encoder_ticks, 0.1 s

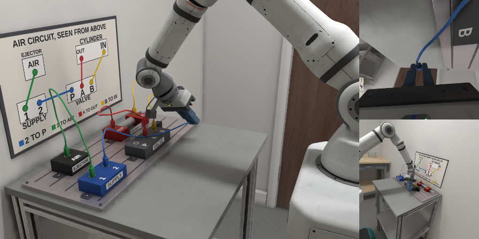R joints 5 44 100 -38 65 -57, 525 -168 79, -38 -52 -77, 92 -29 -26, 14. Torso joints 544. Base. Camera 110 782 495, 41 -84 -37, -90 -43 -1
2110,2545,3190,1618,2784,1394,14,544,0,0,2048

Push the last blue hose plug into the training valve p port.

2131,2559,3116,1731,2869,1311,0,544,0,0,2048
